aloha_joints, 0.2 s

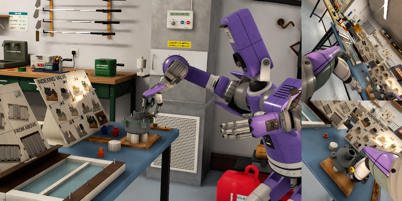R joints 152 57 -99 126 73 -93 90, 493 -212 1000, 1 0 -100, 91 -41 1, 8, tips 13 30 124, 16 62 125, 6 44 65, -10 41 57. L joints -7 61 66 133 107 -46 74, 421 284 1081, 33 -93 -18, -92 -36 17, 96, tips 15 12 123, 21 -106 124, 4 -106 125, -13 -107 122. Torso joints 317. Base. Camera 1173 1318 1373, -40 -90 -18, -92 40 3
[-0.115, 1.062, 1.144, 2.318, 1.868, -0.811, 1.295, 1.00, 0.015, 0.012, 0.123, 0.021, -0.106, 0.124, 0.004, -0.106, 0.125, -0.013, -0.107, 0.122, 2.648, 1.001, -1.731, 2.199, 1.279, -1.628, 1.571, 0.08, 0.013, 0.030, 0.124, 0.016, 0.062, 0.125, 0.006, 0.044, 0.065, -0.010, 0.041, 0.057, 0.317, 0.000, 0.000, 0.000]

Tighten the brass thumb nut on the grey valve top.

[-0.115, 1.062, 1.145, 2.319, 1.868, -0.811, 1.295, 1.00, 0.015, 0.012, 0.123, 0.021, -0.106, 0.124, 0.004, -0.106, 0.125, -0.013, -0.107, 0.122, 2.644, 0.939, -1.734, 2.168, 1.298, -1.725, 1.715, 0.00, 0.020, 0.070, 0.104, 0.023, 0.025, 0.104, 0.006, 0.044, 0.063, -0.010, 0.041, 0.057, 0.317, 0.000, 0.000, 0.000]
